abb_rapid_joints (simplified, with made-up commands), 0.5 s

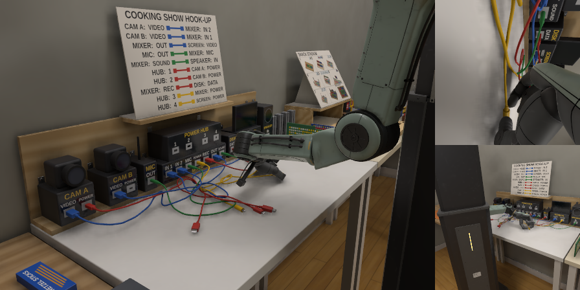R joints 69 2 78 -64 -67 24, 43 -479 7, -81 0 -59, -2 -100 2, 10, tips 23 36 128, 24 76 130, 8 53 90, -14 48 80. Torso joints 760. Base. Camera 624 500 426, -33 -90 -27, -94 35 -1
MoveAbsJ [68.7,2.1,78.3,-64.3,-67.0,23.8], v10, fine, tool0;
g_MoveTo 9.7;
Set_thumb [22.6,35.7,128.2];
Set_index [23.6,76.5,130.4];
Set_middle [7.8,52.6,89.5];
Set_ring [-13.6,48.3,79.5];
Set_torso [759.8];
Set_base [0.0,0.0,0.0];

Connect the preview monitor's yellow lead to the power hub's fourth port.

MoveAbsJ [68.7,2.1,78.4,-64.3,-66.9,23.8], v10, fine, tool0;
g_MoveTo 2.1;
Set_thumb [22.6,39.7,128.2];
Set_index [24.1,68.6,130.5];
Set_middle [7.7,52.6,89.6];
Set_ring [-13.6,48.3,79.6];
